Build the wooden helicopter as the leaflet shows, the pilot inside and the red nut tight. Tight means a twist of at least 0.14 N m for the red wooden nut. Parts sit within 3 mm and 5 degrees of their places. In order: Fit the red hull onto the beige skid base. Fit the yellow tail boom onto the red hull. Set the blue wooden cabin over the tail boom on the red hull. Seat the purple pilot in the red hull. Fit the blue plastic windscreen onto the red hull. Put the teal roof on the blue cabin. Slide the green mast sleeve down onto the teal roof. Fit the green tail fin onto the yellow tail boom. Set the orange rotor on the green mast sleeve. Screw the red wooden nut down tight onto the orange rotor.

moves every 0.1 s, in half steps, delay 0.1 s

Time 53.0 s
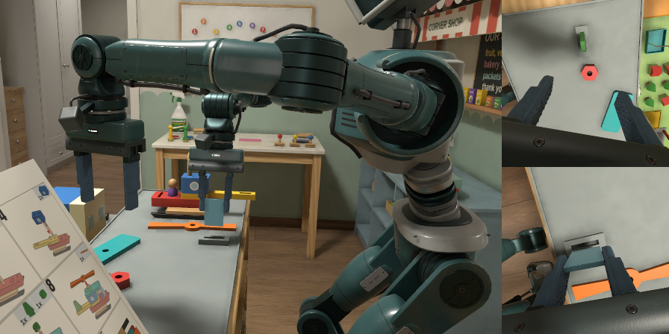C514 R483576462498598479400500508039e505520545 L447556406500600500408500538074e517504378

R455450552500552500500e504460540
R446464565500564500500 Le503496500
R440472573500570500500
R439478574500572500500
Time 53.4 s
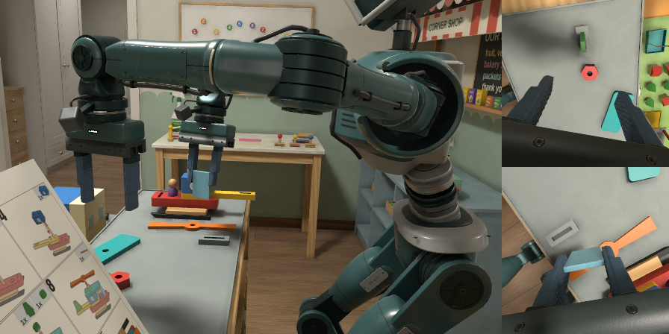C514 R474565473491598481410500544039e506512553 L447556406500600500408500538074e517504378

R442482574500570500500 L500502500
R441482575500572500500
R439486577502572501500
R441492575502572501500
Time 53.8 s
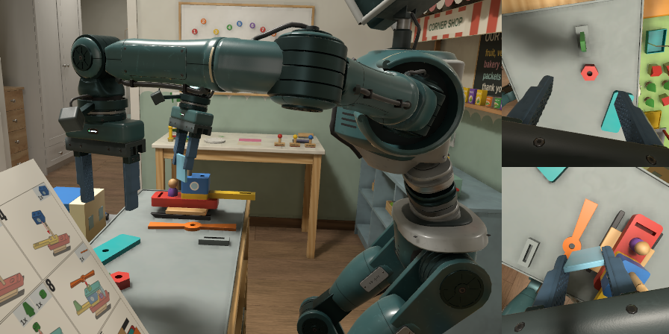C514 R461561489483598489445501584039e507508561 L447556406500600500408500538074e517504378

R446506567500564500500
R454524560499556502500
R467544543500542500500
R477552528502528501500
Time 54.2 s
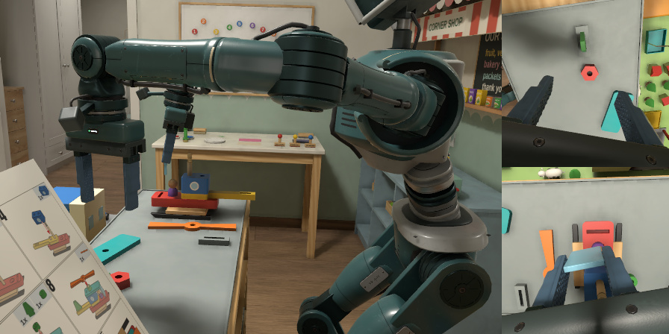C514 R450562504480598498491500600039e508508563 L447556406500600500408500538074e517504378

R491552513502514501500
R496540505
R502524501
R500506500
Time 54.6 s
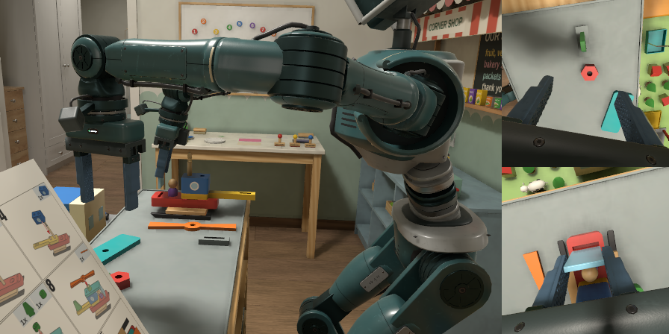C514 R447572508480598501504499600039e507513563 L447556406500600500408500538074e517504378

hold
hold
hold
R498504499498500499500
R497508498498502499500
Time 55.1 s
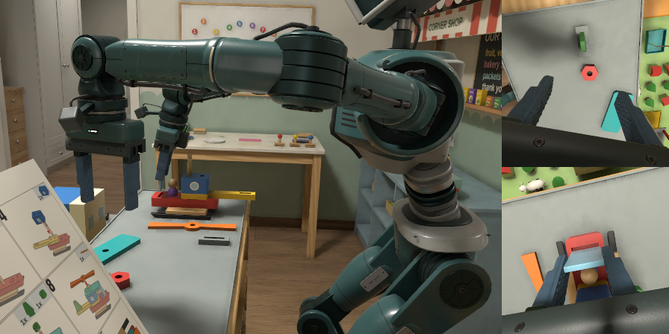C514 R447574508480598501504499600039e507513563 L447556406500600500408500538074e517504378

R497510498498502499500
R498512499
R500512500
R500512500
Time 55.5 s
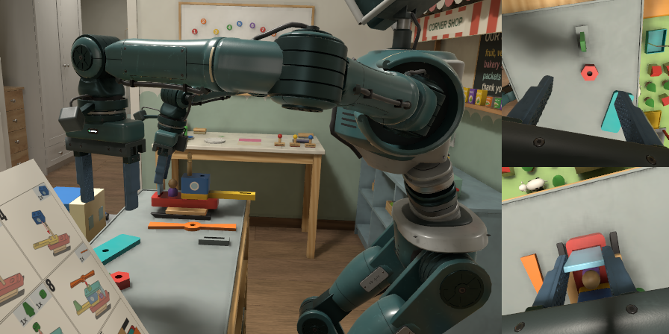C514 R446576508481598500505500600039e507515562 L447556406500600500408500538074e517504378

R500510500
R500512500
R500512500
R500512500
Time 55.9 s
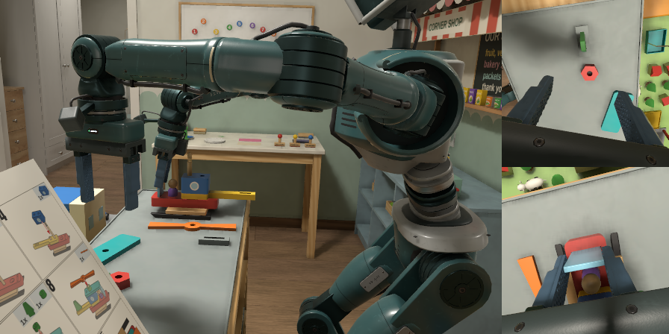C514 R446579508481598501505500600039e507516562 L447556406500600500408500538074e517504378

R500510500
hold
hold
R500502500500500500511
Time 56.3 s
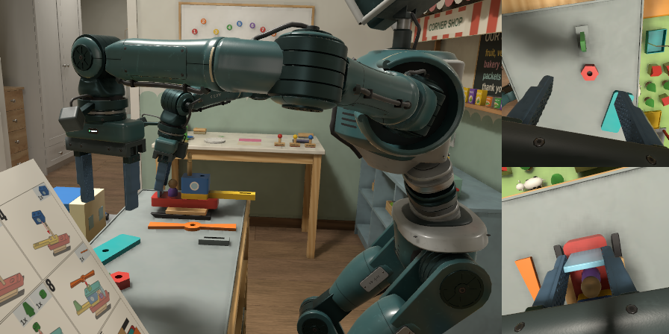C514 R446580508481598501505500600039e507517562 L447556406500600500408500538074e517504378

hold
hold
hold
R500498500
R500484500 L496508512
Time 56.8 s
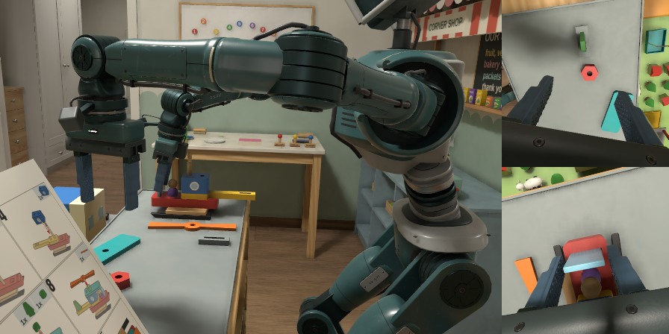C514 R446581508481598501505500600050e507517562 L447556406500600500408500538074e517504378

R500464500 L492518531
R504446505500504500500 L486532554
R509436514498512499500 L481544570
R524440535498526496500 L479550581
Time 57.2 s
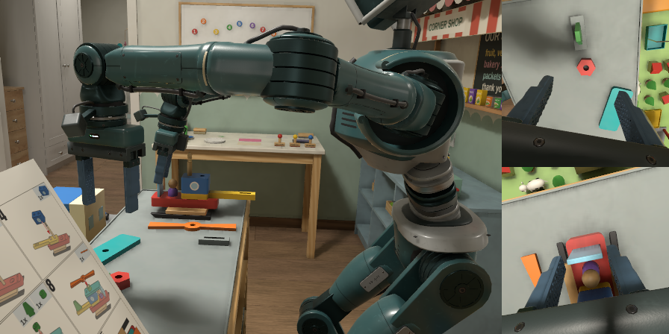C514 R446574508481598501506500600050e507514563 L445560412500600500408500538074e514505381

R542454558499544494500 L478552585
R555472574497556493500 L477552587
R562482582496564492500 L478554588499500502500
R562488584496566492500 L478550585e462516564
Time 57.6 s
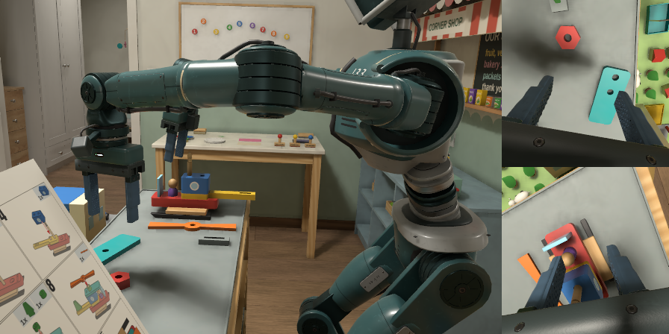C514 R455563519485599504535501594050e511507574 L440571430501600500408501538074e504509392

R565490584496566492500 L479548581e464516567
R567490585495566494500 L482540566
R565490584493566493500 L489530546
R562488582493566493500e558492569 L494514525
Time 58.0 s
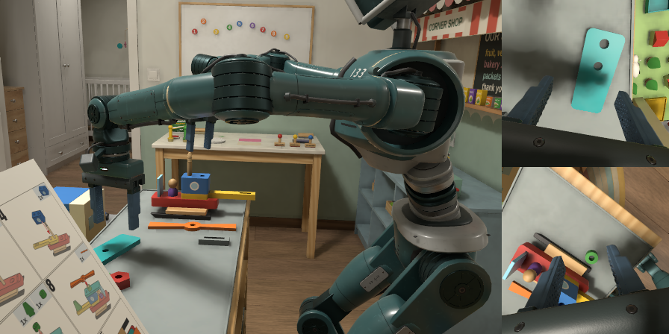C514 R468561537492599507575501566050e520506591 L436581448500600499408501538074e497513405

R563488580492566494500 L496506509
R561488579492564497500 L499500502
R558490577492560497500
R547492561494550498500
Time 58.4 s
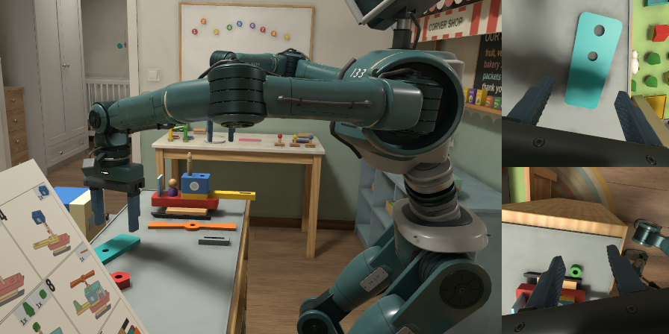C514 R482558554498600503597501524050e535505607 L435583451500600500408500538074e496514408

R533494543497536498500
R518496523498520499500
hold
hold
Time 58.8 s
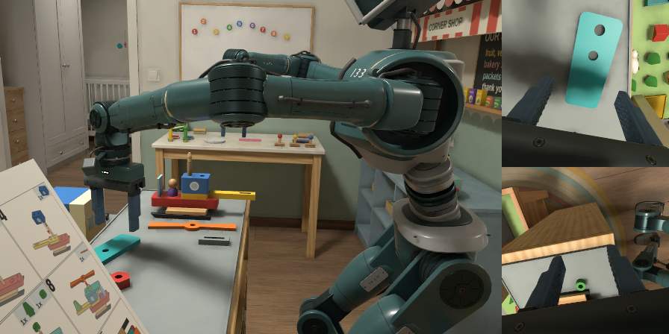C514 R489556564499600500600501495050e545506614 L435583451500600500408500538074e496514408

L497518500
L496534502500498500500
L498544503
L499542502
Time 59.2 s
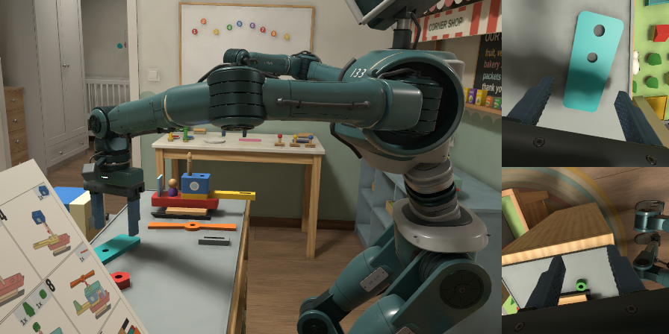C514 R490556564499600500600501495050e545506614 L435587451500600500407500538074e495516409

L500536500
L498524499
L500514500
hold
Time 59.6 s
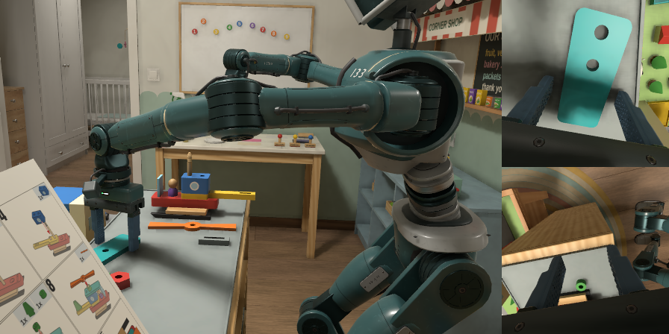C514 R489556564500600500600500495050e545506614 L435594451500600500407500537074e495520410

hold
L500498500500500500460
L498498499500500500460
L500500500500500500460
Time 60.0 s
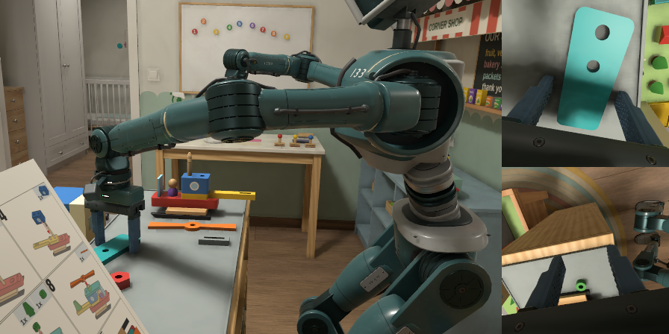C514 R490556564500600500600500495050e545506614 L435595451500600500407500537071e495520410

L500500500500500500460
L500500500500500500460
L500500500500500500490
L500500500500500500490
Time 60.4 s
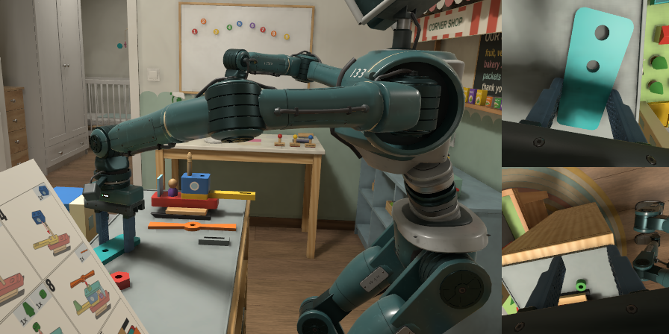C514 R489556564500600500600500495050e545506614 L435595451500600500407500537051e495520410

L500500500500500500490
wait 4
L500478500
L502456501500496500500
L506436509500486500500
L514430518500474500500
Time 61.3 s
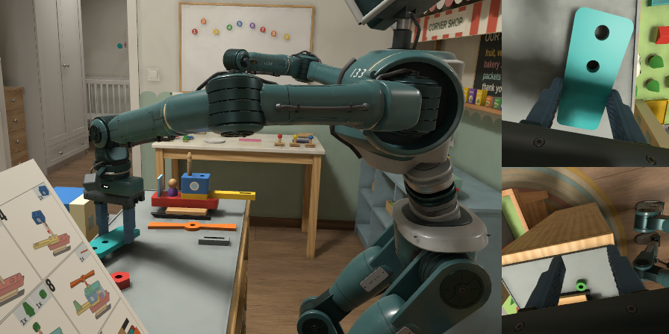C514 R489556564500600500600500495050e545506614 L435589451500600500406500535051e495518409

L522434531500454500500
L531444542501436498500
L536452549501426498500e503460507
L536456549500424500500e503460510
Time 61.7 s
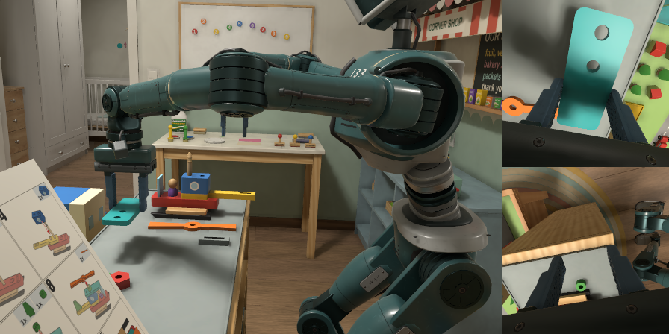C514 R489556564500600500600500495050e545506614 L440575459500600500400500498051e496510408

L536458549498424499500
R500500500 L538458547498424499500
L536456549500424500500
L536456549500424500500
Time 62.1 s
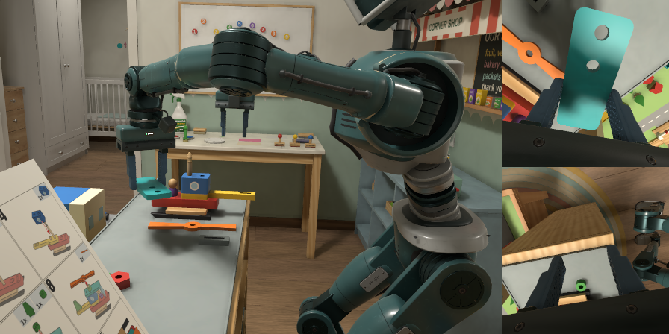C514 R489556564500600500600500495050e545507614 L448566469499600500417500444051e496502411

L536458549500424500500
L536460546500424500500
L536460546500428500500
L533462543498432499500
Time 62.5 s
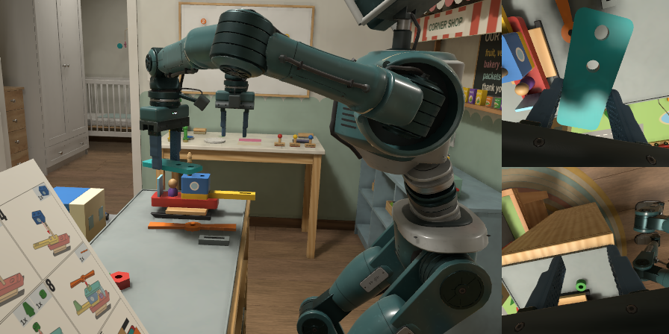C514 R490556564500600500600500495050e545507614 L457557479499600500460500409051e497496415

L524470535500446497500
L516480522501464498500
L507490510500482500500
R500500500
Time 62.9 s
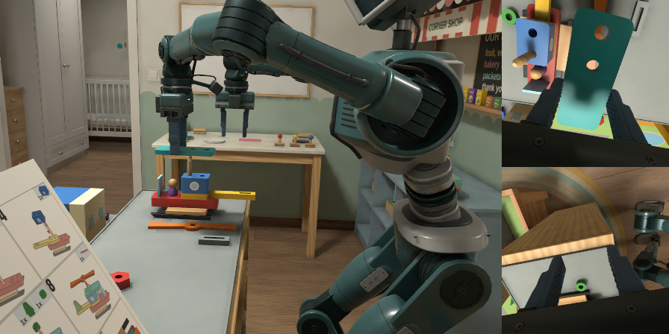C514 R490556564500600500600500495050e545507614 L461551486500600500493500400051e498491420

hold
L500500500
L500500503
L495500521
L488500543502498501500e494496543
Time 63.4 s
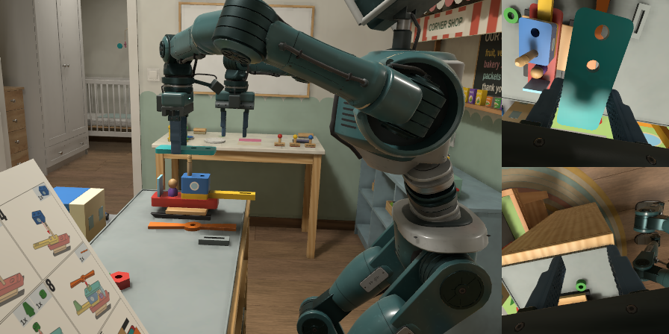C514 R490556564500600500600501495050e545507614 L462551486500600500494500400051e498490420

L484502560
L482502566
L484504567
L486504561500498500500
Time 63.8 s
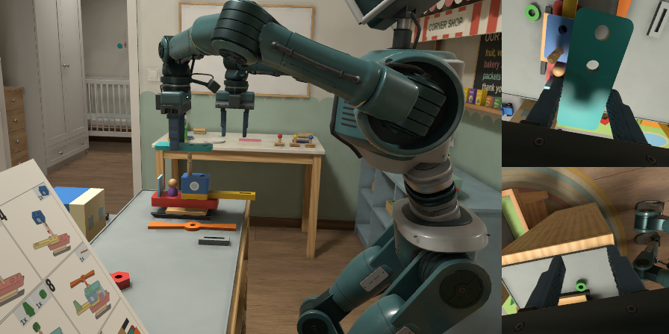C514 R490556564500600500600500495050e545506614 L458552498500600500495500400051e496491432

L490508542
L494516523
L496522509
L500522503
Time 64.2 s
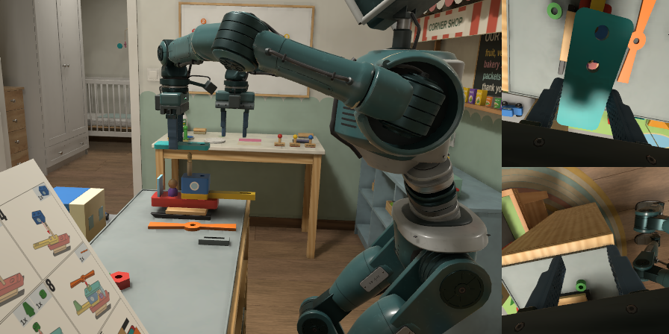C514 R490556565500600500600500495050e545506614 L456553507500600500496500400051e495494443

L502522501
L500526500
L498536499
L500546500
